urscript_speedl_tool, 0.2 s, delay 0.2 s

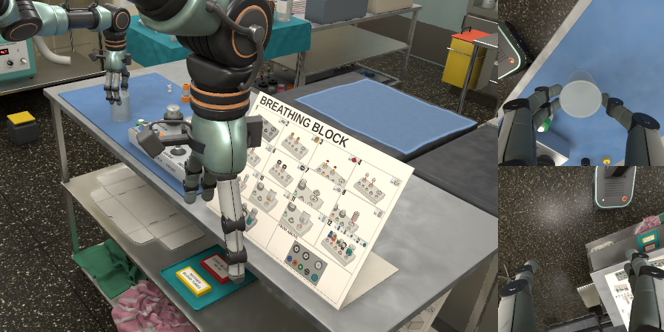R -17 372 490, 0 100 0, -34 0 94, 126, tips 0 -75 146, 12 74 147, -12 74 147. L -355 655 1493, 0 100 1, 17 -1 99, 54, tips 0 36 146, 12 -35 147, -12 -35 147. Base. Camera 736, 3 51 86, 100 -6 0

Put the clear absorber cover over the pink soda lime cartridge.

speedl(in_tool([0.000, 0.000, 0.000, 0.00, 0.00, 0.00]), a=5) # right
rq_move(0) # right
set_thumb([0.000, 0.000, 0.000]) # right
set_index([0.000, 0.000, 0.000]) # right
set_middle([0.000, 0.000, 0.000]) # right
speedl(in_tool([-0.006, 0.000, -0.046, 0.02, 0.02, 0.00]), a=5) # left
rq_move(182) # left
set_thumb([0.000, -0.080, -0.023]) # left
set_index([0.000, 0.055, -0.014]) # left
set_middle([0.000, 0.058, -0.015]) # left
set_base([0.000, 0.000, 0.00])
